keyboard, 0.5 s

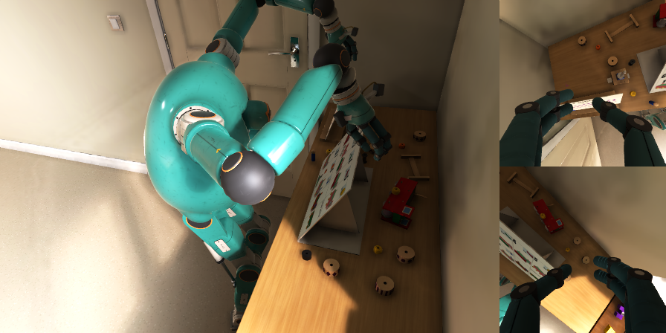R 228 507 660, 42 90 -9, 41 -27 -87, 31, tips 0 -25 145, 12 24 146, -12 24 147. L 314 566 1292, 43 90 5, -57 32 -76, 27, tips 0 22 146, 12 -22 146, -12 -22 146. Base. Camera 907, -7 62 78, 99 11 0

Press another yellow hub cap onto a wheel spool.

R> x1 B -3 -19 16.1
